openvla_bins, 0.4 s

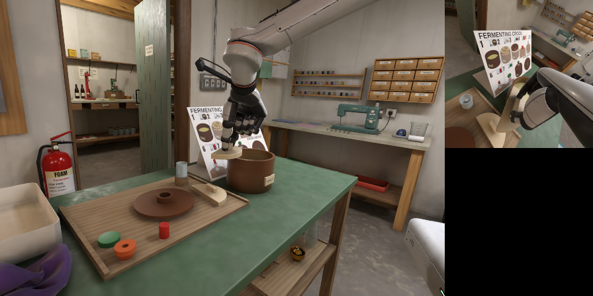R 22 -17 728, -25 91 32, 41 -20 89, 21, tips 21 39 176, 22 98 178, 9 64 89, -15 61 79, -31 60 72. Camera 341, 5 -97 -25

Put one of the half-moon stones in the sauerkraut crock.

189 120 162 125 176 140 11 128 128 128 128 128 128 128 128 128 128 128 128 128 128 128
